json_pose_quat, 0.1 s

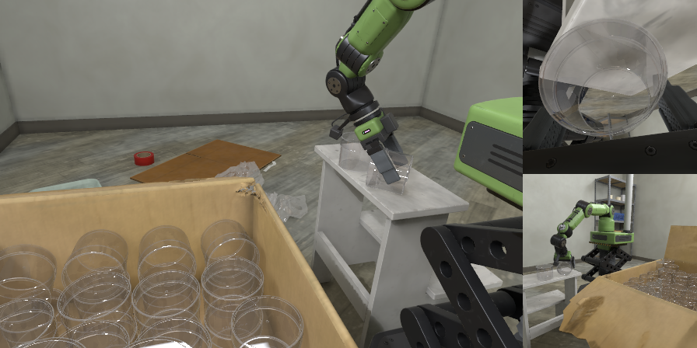R 407 23 555, -43 -44 -79, 72 -70 0, 94. Camera -202 507 859, 87 -25 -42, -27 -96 3
{"arm": {"position": [0.407, 0.023, 0.555], "rotation": [0.126, 0.871, 0.369, -0.300], "gripper": 0.094}}

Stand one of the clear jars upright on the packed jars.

{"arm": {"position": [0.406, 0.021, 0.553], "rotation": [0.126, 0.871, 0.369, -0.299]}}
